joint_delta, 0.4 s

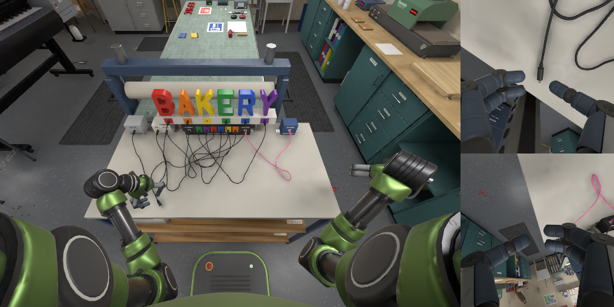R joints 43 7 134 -11 -104 -120, 423 -486 175, 49 11 -86, 11 98 19, 18, tips 0 -18 130, 12 17 130, -12 17 130. L joints 34 -8 128 45 -112 116, 368 323 51, -4 -4 -100, 62 -79 1, 32, tips 0 25 130, 12 -24 131, -12 -24 131. Torso joints 585. Base. Head 0 55. Camera 104 -1 760, 57 0 -82, 0 -100 0

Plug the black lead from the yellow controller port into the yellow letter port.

R500500500500500500501t500500500i500501500m500501500 L483467454473570464490t500493498i500505499m500507499 B500500500
